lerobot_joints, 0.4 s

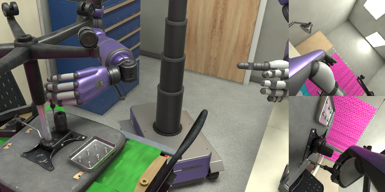R joints -9 17 -12 100 -70 -93 15, 445 -719 912, -44 -88 -19, 88 -47 10, 26, tips 27 56 217, 37 107 220, 8 109 220, -22 105 212, -48 107 191. L joints 33 27 -58 71 -1 41 126, 754 12 1080, -18 -98 10, -96 15 -24, 168, tips 26 18 216, 37 -182 218, 7 -183 219, -22 -184 213, -49 -181 180. Torso joints 687. Camera 1647 -705 1605, -81 26 -52, 29 96 2
{"right_j1.pos": -9.3, "right_j2.pos": 16.8, "right_j3.pos": -11.6, "right_j4.pos": 100.0, "right_j5.pos": -70.3, "right_j6.pos": -93.3, "right_j7.pos": 15.3, "right_grip.pos": 16, "right_thumb_x.pos": 26.8, "right_thumb_y.pos": 55.6, "right_thumb_z.pos": 217.2, "right_index_x.pos": 36.8, "right_index_y.pos": 106.7, "right_index_z.pos": 219.5, "right_middle_x.pos": 7.8, "right_middle_y.pos": 109.3, "right_middle_z.pos": 219.7, "right_ring_x.pos": -21.8, "right_ring_y.pos": 104.5, "right_ring_z.pos": 212.1, "right_little_x.pos": -48.3, "right_little_y.pos": 106.6, "right_little_z.pos": 190.9, "left_j1.pos": 33.2, "left_j2.pos": 27.5, "left_j3.pos": -58.0, "left_j4.pos": 71.0, "left_j5.pos": -0.9, "left_j6.pos": 40.6, "left_j7.pos": 125.8, "left_grip.pos": 100, "left_thumb_x.pos": 26.3, "left_thumb_y.pos": 18.5, "left_thumb_z.pos": 216.2, "left_index_x.pos": 36.8, "left_index_y.pos": -182.3, "left_index_z.pos": 218.3, "left_middle_x.pos": 7.0, "left_middle_y.pos": -182.9, "left_middle_z.pos": 219.3, "left_ring_x.pos": -21.9, "left_ring_y.pos": -184.0, "left_ring_z.pos": 212.7, "left_little_x.pos": -49.1, "left_little_y.pos": -180.7, "left_little_z.pos": 180.0, "t1.pos": 687.2}

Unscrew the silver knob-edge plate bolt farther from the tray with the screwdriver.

{"right_j1.pos": -9.2, "right_j2.pos": 16.8, "right_j3.pos": -11.5, "right_j4.pos": 99.6, "right_j5.pos": -70.4, "right_j6.pos": -93.2, "right_j7.pos": 15.6, "right_grip.pos": 7, "right_thumb_x.pos": 28.2, "right_thumb_y.pos": 83.6, "right_thumb_z.pos": 208.2, "right_index_x.pos": 35.7, "right_index_y.pos": 87.2, "right_index_z.pos": 213.1, "right_middle_x.pos": 7.9, "right_middle_y.pos": 104.1, "right_middle_z.pos": 218.0, "right_ring_x.pos": -20.8, "right_ring_y.pos": 101.4, "right_ring_z.pos": 211.1, "right_little_x.pos": -48.5, "right_little_y.pos": 107.3, "right_little_z.pos": 190.9, "left_j1.pos": 33.2, "left_j2.pos": 27.5, "left_j3.pos": -58.0, "left_j4.pos": 71.0, "left_j5.pos": -0.9, "left_j6.pos": 40.6, "left_j7.pos": 125.8, "left_grip.pos": 100, "left_thumb_x.pos": 26.3, "left_thumb_y.pos": 18.5, "left_thumb_z.pos": 216.2, "left_index_x.pos": 36.8, "left_index_y.pos": -182.3, "left_index_z.pos": 218.3, "left_middle_x.pos": 7.0, "left_middle_y.pos": -182.9, "left_middle_z.pos": 219.3, "left_ring_x.pos": -21.9, "left_ring_y.pos": -184.0, "left_ring_z.pos": 212.7, "left_little_x.pos": -49.1, "left_little_y.pos": -180.7, "left_little_z.pos": 180.0, "t1.pos": 687.2}
